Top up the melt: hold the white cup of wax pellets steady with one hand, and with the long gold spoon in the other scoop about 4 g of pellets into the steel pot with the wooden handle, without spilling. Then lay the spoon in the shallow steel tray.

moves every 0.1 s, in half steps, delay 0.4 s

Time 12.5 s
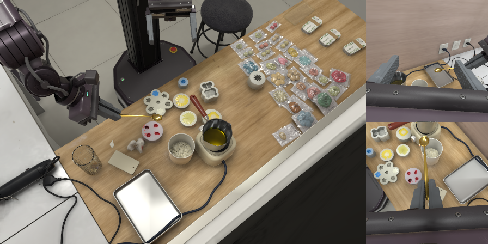C565 R468669334560580500511492401006e392581396 L502641373509517402400500491097e558639486

R543410477492480510500e567458462
R543410479492480510500e575444466
R540418483492480510500e577440472
R534428485492484508500e573442480
R524446491494488506500e556452490
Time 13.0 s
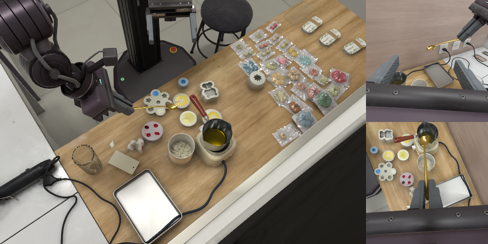C565 R479644327552585506533486406006e404576387 L502641373509517402400500491097e558639486

R516464494496492504500e542466495
R506484498e526482497
R502494502
hold
hold
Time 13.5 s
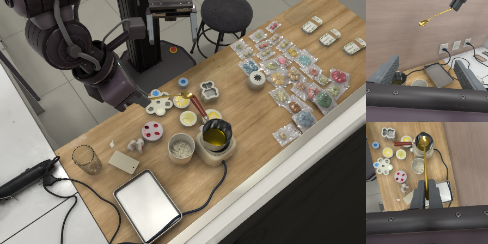C565 R489624321544589508549483414006e421561382 L503641373509517402400500491097e558639486

hold
hold
R502500508
hold
hold
